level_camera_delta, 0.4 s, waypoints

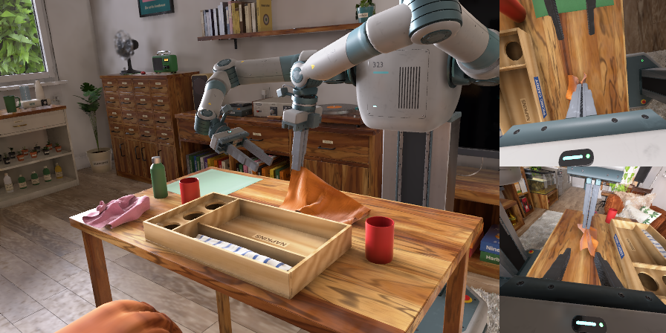R 15 354 1236, 69 44 -58, -64 0 -77, 60. L 116 340 1148, -12 99 10, 64 0 77, 2. Base. Camera 460, -2 28 96, 100 6 0

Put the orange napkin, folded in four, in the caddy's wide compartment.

R507499487499500499500 L501473491504500504498 B500500500
